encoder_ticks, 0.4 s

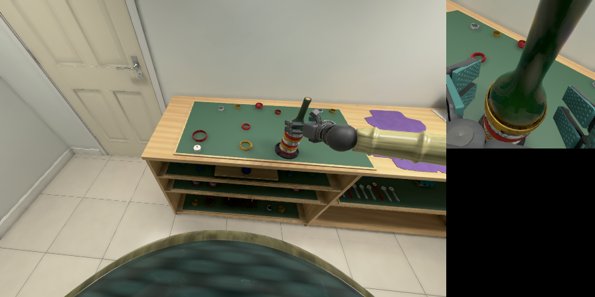R joints 120 67 44 128 16 36 89, 750 -276 194, 84 27 -46, 31 -95 0, 104. Torso joints 661. Base. Camera 130 6 687, 67 6 -74, 8 -100 0
3411,2814,2546,3504,2225,2452,3055,104,661,0,0,2048

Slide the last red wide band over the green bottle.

3467,2928,2496,3602,2237,2476,2975,104,661,0,0,2048
